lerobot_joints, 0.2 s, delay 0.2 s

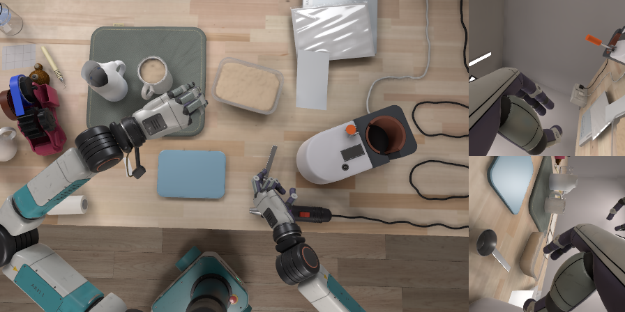R joints 81 14 -81 106 45 -46 -21, 502 209 1041, 74 25 -63, -29 96 5, 72, tips 15 4 122, 24 91 122, 6 91 123, -9 31 79, -18 32 70. L joints 115 107 -93 117 95 -29 -30, 478 466 1195, 73 13 -67, -63 51 -59, 26, tips 15 -27 122, 21 -68 123, 4 -68 123, -12 -68 120, -28 -70 108. Torso joints 397. Camera 407 261 1957, 7 8 -99, 73 -69 0
{"right_j1.pos": 81.2, "right_j2.pos": 14.4, "right_j3.pos": -81.2, "right_j4.pos": 106.3, "right_j5.pos": 44.6, "right_j6.pos": -45.8, "right_j7.pos": -21.2, "right_grip.pos": 77, "right_thumb_x.pos": 15.1, "right_thumb_y.pos": 3.8, "right_thumb_z.pos": 122.1, "right_index_x.pos": 24.0, "right_index_y.pos": 91.0, "right_index_z.pos": 122.3, "right_middle_x.pos": 5.9, "right_middle_y.pos": 90.8, "right_middle_z.pos": 122.9, "right_ring_x.pos": -8.6, "right_ring_y.pos": 31.2, "right_ring_z.pos": 78.5, "right_little_x.pos": -18.2, "right_little_y.pos": 31.9, "right_little_z.pos": 70.5, "left_j1.pos": 115.0, "left_j2.pos": 106.7, "left_j3.pos": -93.0, "left_j4.pos": 116.8, "left_j5.pos": 95.4, "left_j6.pos": -28.8, "left_j7.pos": -30.3, "left_grip.pos": 28, "left_thumb_x.pos": 15.3, "left_thumb_y.pos": -27.2, "left_thumb_z.pos": 122.1, "left_index_x.pos": 21.1, "left_index_y.pos": -68.0, "left_index_z.pos": 122.8, "left_middle_x.pos": 4.1, "left_middle_y.pos": -67.7, "left_middle_z.pos": 122.7, "left_ring_x.pos": -12.4, "left_ring_y.pos": -68.5, "left_ring_z.pos": 119.7, "left_little_x.pos": -27.8, "left_little_y.pos": -70.2, "left_little_z.pos": 107.7, "t1.pos": 397.2}

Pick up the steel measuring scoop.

{"right_j1.pos": 84.1, "right_j2.pos": 10.5, "right_j3.pos": -85.0, "right_j4.pos": 101.2, "right_j5.pos": 65.6, "right_j6.pos": -49.5, "right_j7.pos": -23.3, "right_grip.pos": 78, "right_thumb_x.pos": 15.1, "right_thumb_y.pos": 3.9, "right_thumb_z.pos": 122.1, "right_index_x.pos": 24.0, "right_index_y.pos": 91.1, "right_index_z.pos": 122.3, "right_middle_x.pos": 5.9, "right_middle_y.pos": 91.0, "right_middle_z.pos": 123.0, "right_ring_x.pos": -8.7, "right_ring_y.pos": 31.1, "right_ring_z.pos": 78.2, "right_little_x.pos": -17.6, "right_little_y.pos": 32.2, "right_little_z.pos": 70.7, "left_j1.pos": 117.1, "left_j2.pos": 107.1, "left_j3.pos": -94.2, "left_j4.pos": 116.8, "left_j5.pos": 117.5, "left_j6.pos": -38.9, "left_j7.pos": -39.4, "left_grip.pos": 27, "left_thumb_x.pos": 15.4, "left_thumb_y.pos": -27.2, "left_thumb_z.pos": 122.2, "left_index_x.pos": 21.1, "left_index_y.pos": -68.3, "left_index_z.pos": 123.0, "left_middle_x.pos": 4.1, "left_middle_y.pos": -67.5, "left_middle_z.pos": 122.9, "left_ring_x.pos": -12.4, "left_ring_y.pos": -68.7, "left_ring_z.pos": 119.7, "left_little_x.pos": -27.7, "left_little_y.pos": -70.2, "left_little_z.pos": 107.7, "t1.pos": 396.2}
